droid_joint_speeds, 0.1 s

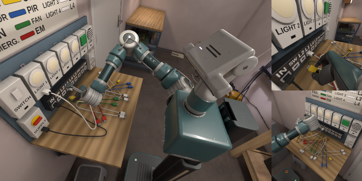R joints 111 25 -127 109 -124 88 1, 602 -118 136, 60 10 -79, 18 -98 1, 8, tips 14 30 124, 15 62 125, 7 45 62, -10 43 56, -22 42 51. Torso joints 701. Base. Camera 253 312 738, 3 -71 -71, -97 -19 15

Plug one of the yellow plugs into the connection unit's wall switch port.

[-0.09, -0.06, -0.01, -0.28, -0.14, -0.33, -0.32, 1.00, 0.000, 0.000, 0.000, 0.000, 0.000, 0.000, 0.000, 0.000, 0.000, 0.000, 0.000, 0.000, 0.000, 0.000, 0.000, 0.000, 0.000, 0.000, 0.00]
